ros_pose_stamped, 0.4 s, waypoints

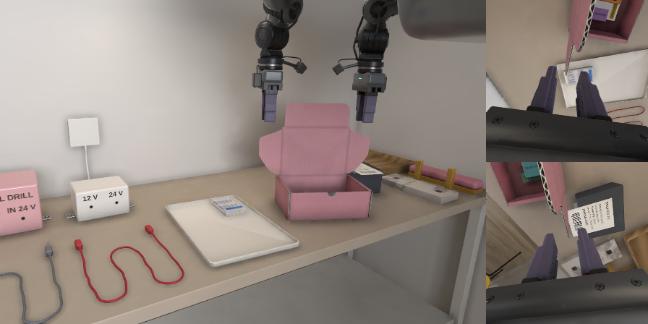R 546 -166 242, -1 0 -100, 99 -14 -1, 30. L 588 108 243, -1 0 -100, -98 17 1, 29. Base. Camera -339 464 380, 92 -29 -26, -29 -96 3
right_pose: {position: {x: 0.5458, y: -0.1656, z: 0.2422}, orientation: {x: -0.754, y: -0.656, z: 0.004, w: 0.005}}
right_gripper: {position: 0.0301}
left_pose: {position: {x: 0.5882, y: 0.1080, z: 0.2429}, orientation: {x: 0.643, y: -0.766, z: -0.004, w: 0.003}}
left_gripper: {position: 0.0295}
base: {forward: 0.0000, left: 0.0000, turn_left: 0.000}

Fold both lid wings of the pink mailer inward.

right_pose: {position: {x: 0.5436, y: -0.1661, z: 0.2008}, orientation: {x: -0.758, y: -0.652, z: 0.004, w: 0.003}}
left_pose: {position: {x: 0.5869, y: 0.1089, z: 0.2008}, orientation: {x: 0.646, y: -0.763, z: -0.003, w: 0.003}}
base: {forward: 0.0001, left: 0.0001, turn_left: 0.000}
